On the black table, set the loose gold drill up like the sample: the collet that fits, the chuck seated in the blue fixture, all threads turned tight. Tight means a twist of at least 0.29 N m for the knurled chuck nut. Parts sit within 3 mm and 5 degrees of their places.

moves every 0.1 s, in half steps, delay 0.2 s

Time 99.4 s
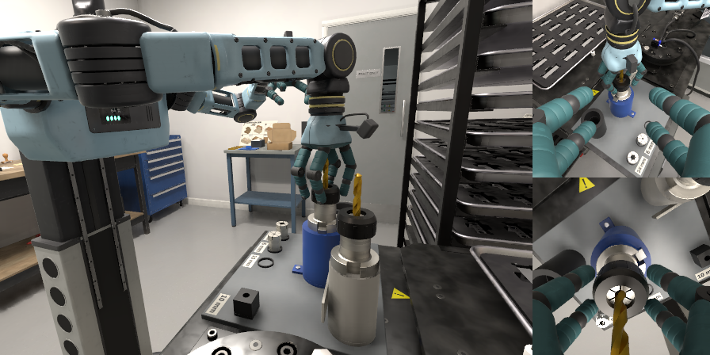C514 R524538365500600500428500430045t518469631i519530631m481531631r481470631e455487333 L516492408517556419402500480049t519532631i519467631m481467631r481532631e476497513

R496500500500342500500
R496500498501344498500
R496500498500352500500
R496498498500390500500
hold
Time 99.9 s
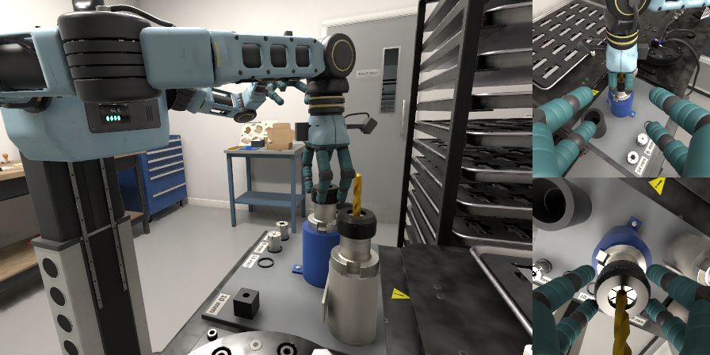C514 R524538365500600500526500403045t518469631i519530631m481531631r481470631e455486333 L516492408517556419402500480049t519532631i519467631m481467631r481532631e476497513

hold
hold
hold
hold
Rt500505500i500496500m500495500r500505500
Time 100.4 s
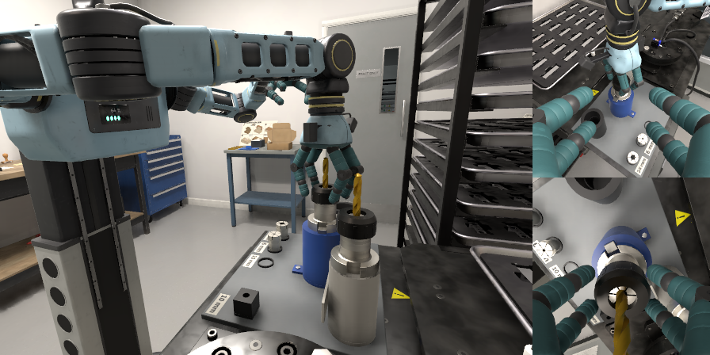C514 R524538365500600499568500426045t518469631i519530631m481531631r481470631e455486333 L516492408517556419402500480049t519532631i519467631m481467631r481532631e476497513

hold
Rt500505500i500496500m500495500
R496498498500510500500t500505500i500496500m500495500r500505500
R496498498500550500500t500506500i500500501m500500501e502510508
R496498498501598498500t501500500i500501500m500501500r500504500
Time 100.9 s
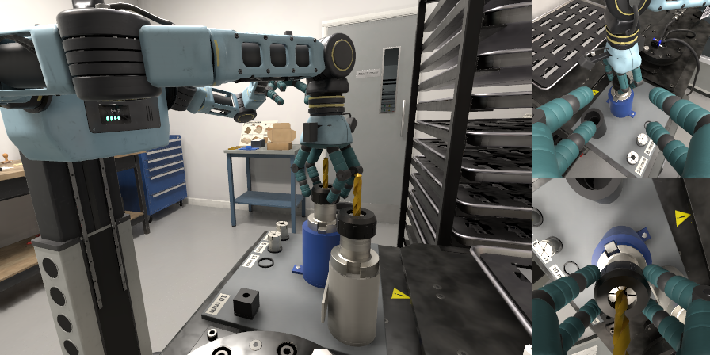C514 R524538365500600499568500426037t518474631i519527631m481526631r481474631e455486333 L516492408517556419402500480049t519532631i519467631m481467631r481532631e476497513

R496500498501634498500t500507498i500490498m500489497r500508498
R496500498501652498500t500518493i500472490m500471489r500524491
R496500498500658500500t500528488i500459480m500459479r500537481
R496500498500662500500t500529486i500458477m500458476r500540477
R496498498500662500500m500459477
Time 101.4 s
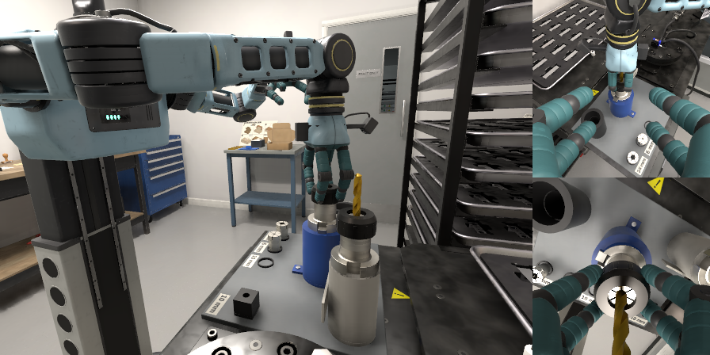C514 R524538365500600500503500400031t519477631i519524631m481524631r481478631e454487333 L516492408517556419402500480049t519532631i519467631m481467631r481532631e476496513

R496498498500662500500i500460477
R496498498500662500500
R495498497500660500500
R495498497500640500500
R495498497500616500500
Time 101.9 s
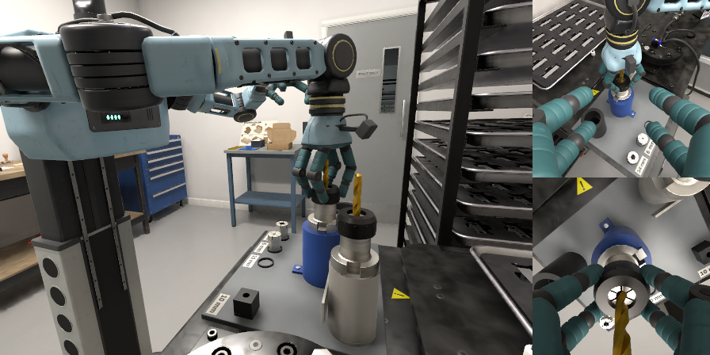C514 R525538365500600500413500451030t520478630i519524631m481523631r481478630e455488333 L516492408517556419402500480049t519532631i519467631m481467631r481532631e476496513

R495498497500598500500
R494498499500588500500
R494498499500586500500
R494498499500584500500
R494498499498584499500
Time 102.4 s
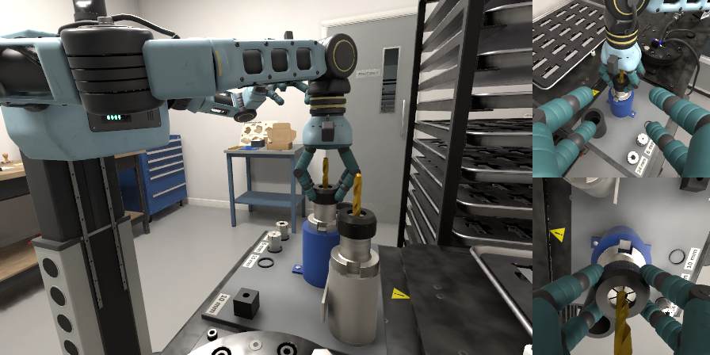C514 R525538365500600500403499525030t520477630i519524631m481523631r481478630e455489333 L516492408517556419402500480049t519532631i519467631m481467631r481532631e476496513

R494498499498582499500
R494498499500574500500
R494498499500564500500
R494498499500556500500
R494498499500552500500
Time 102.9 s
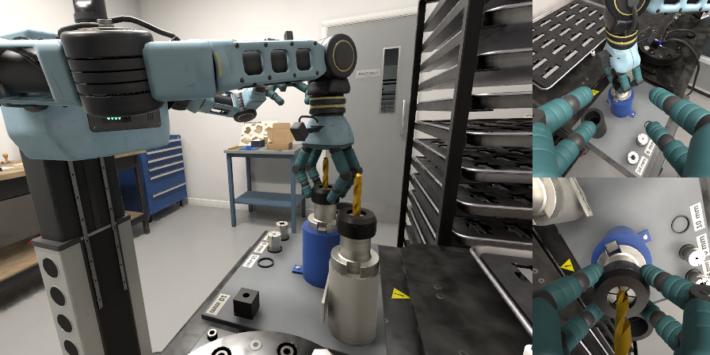C514 R525538365500600500430500572030t520477630i519524630m481523631r481478630e454489333 L516492408517556419402500480049t519532631i519467631m481467631r481532631e476496513

R494498499500542500500
R494498499500534500500
R496498500500500500500
hold
hold
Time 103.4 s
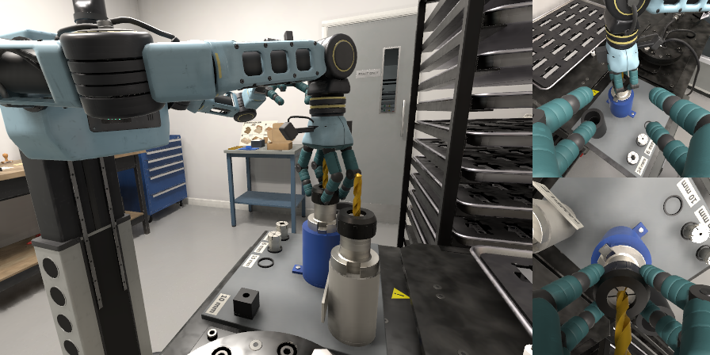C514 R525538365500600500453500588029t520478630i519523630m481523631r481479630e454490333 L516492408517556419402500480049t519532631i519467631m481467631r481532631e476496513

Rt498526488i501460477m501460477r501539477
Ri501460477m501460477r501539477
Rt498526489i501462479m501461479r501538479
Rt499513496i501480493m501480493r501520493
Rt500499500i500501500m500501500r500499500
Rt500498500i500502500m500502500r500498500
Rt500496500i500504500m500504500r500496500
R496488498t499489500i500511500m500511500r500488500
R496472498t499485500i500515500m500515500r500484500
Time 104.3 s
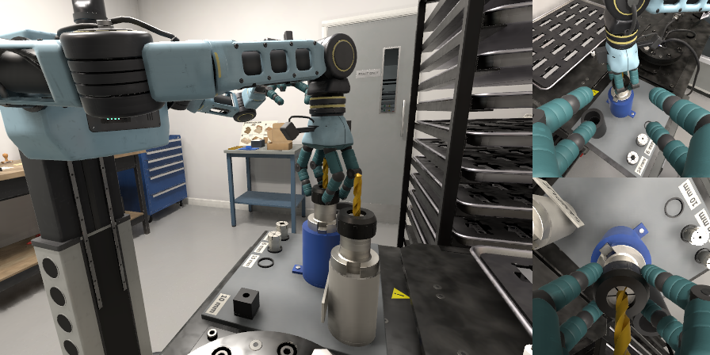C514 R525538365500600500449500586033t521476630i519525631m481525631r481476631e455489334 L516492408517556419402500480049t519532631i519467631m481467631r481532631e476496513

R496444498t498489500i500510500m500510500r500488500
R495416497t499496500i500504500r500495500
R495390497501498498500m500501500
R493372496499496497500
R483382486496480491500
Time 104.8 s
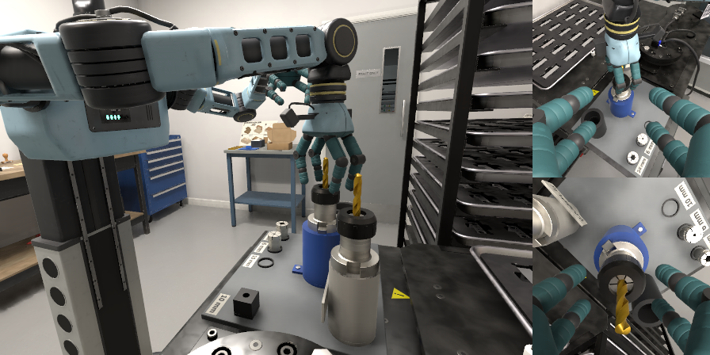C514 R525531365500600500449500586060t519461630i519538631m481538631r481461631e455486334 L516492408517556419402500480049t519532631i519467631m481467631r481532631e476496513

R468410471494456481500
R456444455490436472500
R448472444489424466500
R444490440487418465500
R443498441487416465500
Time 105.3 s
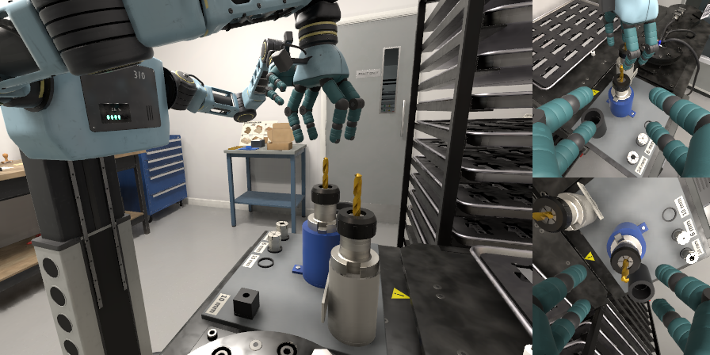C514 R522511362509600498434507575060t519462630i519538631m481538631r481461631e452478327 L516492408517556419402500480049t519532631i519467631m481467631r481532631e476496513

R445502442487416465500
R445502442488416464500
R447502443489418466500
R449502447491424467500
R457502454492436473500
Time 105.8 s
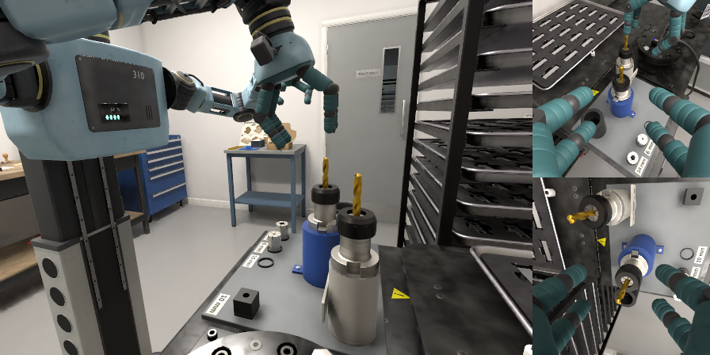C514 R513510350534594502410532528060t519462630i519538631m481538631r481461631e437483304 L516492408517556419402500480049t519532631i519467631m481467631r481532631e476496513

R466502466494450478500
R479500477494468485500
R488500489497482494500
hold
hold
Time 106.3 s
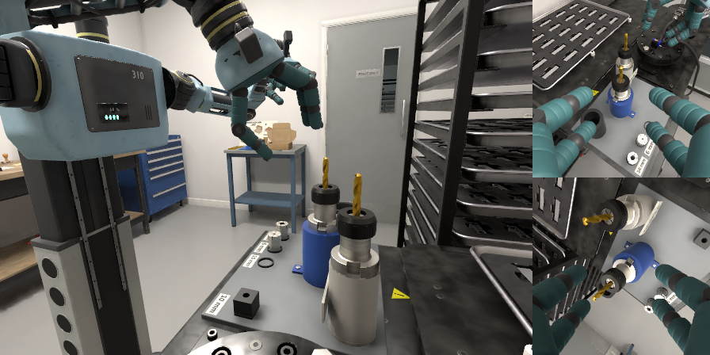C514 R505510342547587514413549489060t519462630i519538631m481538631r481461631e421487292 L516492408517556419402500480049t519532631i519467631m481467631r481532631e476496513

hold
hold
hold
hold
hold
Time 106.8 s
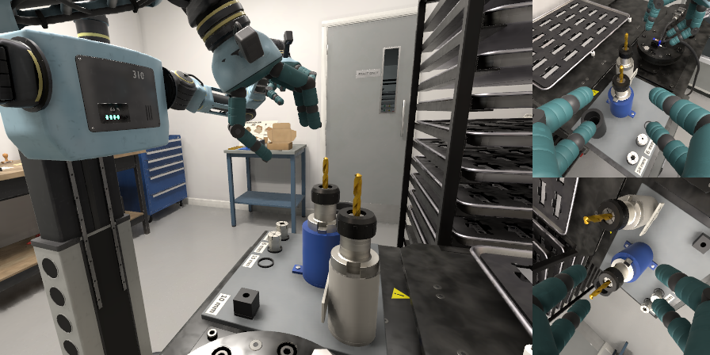C514 R505510342547587515414549485060t519462630i519538631m481538631r481461631e420487292 L516492408517556419402500480049t519532631i519467631m481467631r481532631e476496513

hold
hold
hold
hold
hold
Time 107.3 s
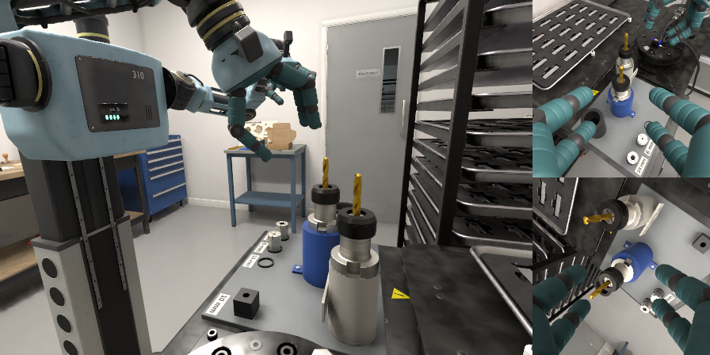C514 R505510342547587515414549485060t519462630i519538631m481538631r481461631e420487292 L516492408517556419402500480049t519532631i519467631m481467631r481532631e476496513

done
